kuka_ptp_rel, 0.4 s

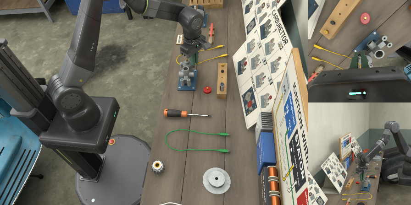R joints -41 47 78 0 55 80, 514 314 917, 0 0 -100, -63 -78 0, 7. Torso joints 480. Base. Camera 635 -521 1732, -25 57 -78, 97 19 -18

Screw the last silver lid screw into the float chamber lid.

PTP_REL {A1 -0.19, A2 -0.47, A3 1.00, A4 -0.13, A5 -0.63, A6 50.04}
GRIP(0.0)
